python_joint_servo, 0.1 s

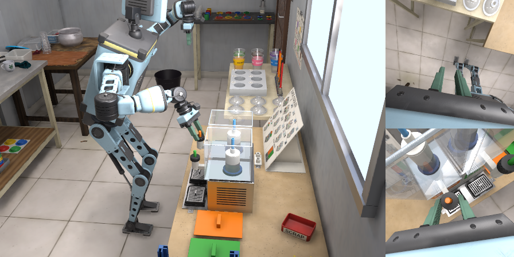R joints 108 84 -89 122 61 -72 64, 477 -456 230, 47 -19 -86, -36 -93 0, 40. L joints 143 70 -83 125 120 -111 62, 333 318 420, 0 0 -100, 0 -100 0, 25. Torso joints 436. Base. Camera 666 -1913 1109, -13 86 -50, 99 13 -3
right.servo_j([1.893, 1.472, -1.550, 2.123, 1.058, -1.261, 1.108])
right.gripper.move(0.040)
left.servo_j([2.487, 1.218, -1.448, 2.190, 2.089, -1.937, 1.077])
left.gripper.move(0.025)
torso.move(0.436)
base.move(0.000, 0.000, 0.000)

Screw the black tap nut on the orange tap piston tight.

right.servo_j([1.887, 1.461, -1.546, 2.128, 1.034, -1.297, 1.203])
right.gripper.move(0.000)
left.servo_j([2.488, 1.217, -1.447, 2.192, 2.091, -1.938, 1.080])
